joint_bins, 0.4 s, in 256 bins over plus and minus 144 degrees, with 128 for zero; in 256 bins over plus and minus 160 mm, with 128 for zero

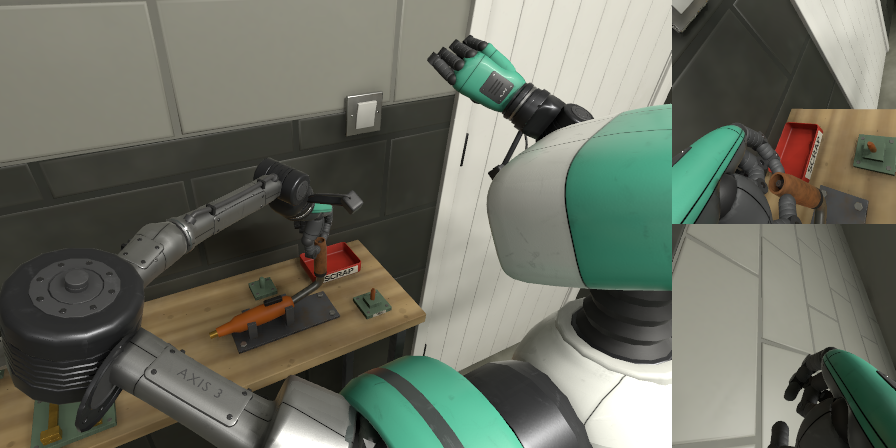R joints 110 77 -75 136 3 -34 27, 511 -160 469, 99 -12 11, 5 87 49, 12, tips 17 28 107, 18 66 108, 6 43 75, -10 40 66, -21 39 60. L joints -53 134 67 108 100 -47 14, 518 71 154, 0 0 -100, -70 72 0, 8, tips 18 -31 107, 18 -64 108, 6 -44 65, -10 -41 58, -21 -40 53. Torso joints 226. Base. Camera -53 342 639, 73 -39 -56, -47 -88 1

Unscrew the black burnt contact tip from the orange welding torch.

124 122 126 130 126 111 150 31 128 128 128 128 128 128 128 128 128 128 128 128 128 128 128 129 128 129 128 130 126 127 0 128 130 129 128 127 129 128 127 127 127 127 127 128 127 127 128 128 128 128
